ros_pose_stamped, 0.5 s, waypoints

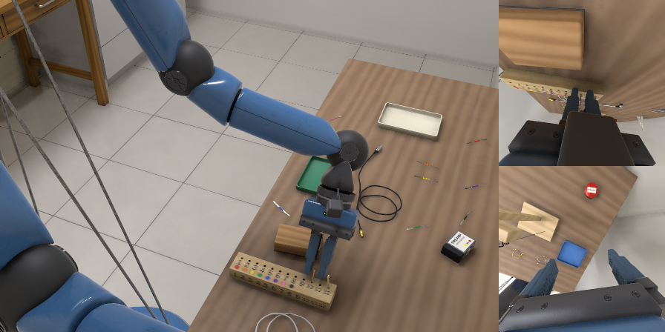R 552 -392 197, 8 -3 -100, 46 -88 6, 94. L 522 72 42, -9 -57 -82, 99 -16 0, 15. Camera 553 -555 815, -19 74 -65, 97 25 0
right_pose: {position: {x: 0.5521, y: -0.3920, z: 0.1969}, orientation: {x: 0.970, y: 0.239, z: 0.038, w: 0.022}}
right_gripper: {position: 0.0940}
left_pose: {position: {x: 0.5219, y: 0.0717, z: 0.0424}, orientation: {x: 0.726, y: 0.618, z: -0.230, w: 0.197}}
left_gripper: {position: 0.0153}

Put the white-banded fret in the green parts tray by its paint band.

right_pose: {position: {x: 0.5516, y: -0.3918, z: 0.1970}, orientation: {x: 0.970, y: 0.239, z: 0.038, w: 0.022}}
left_pose: {position: {x: 0.5216, y: 0.0681, z: 0.0382}, orientation: {x: 0.724, y: 0.618, z: -0.232, w: 0.198}}
